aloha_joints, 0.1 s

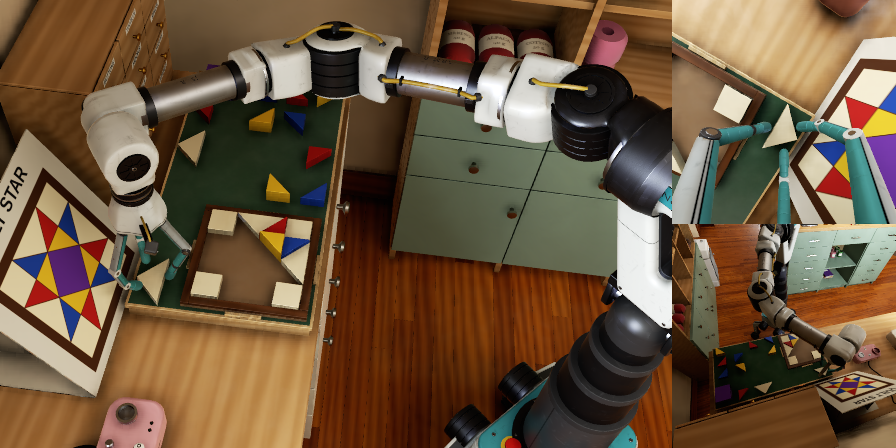R joints 69 67 -59 61 -102 92 -143, 567 -569 65, 0 0 -100, 70 -71 -1, 44, tips 0 -29 200, 25 14 199, -24 14 199. Torso joints 309. Base. Camera 855 156 1165, -43 -44 -79, -77 63 6
[1.203, 1.163, -1.034, 1.061, -1.786, 1.604, -2.503, 0.25, 0.000, -0.029, 0.200, 0.025, 0.014, 0.199, -0.024, 0.014, 0.199, 0.309, 0.000, 0.000, 0.000]

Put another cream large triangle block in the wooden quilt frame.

[1.177, 1.157, -1.038, 1.050, -1.783, 1.571, -2.507, 0.25, 0.000, -0.029, 0.200, 0.025, 0.014, 0.199, -0.024, 0.014, 0.199, 0.309, 0.000, 0.000, 0.000]
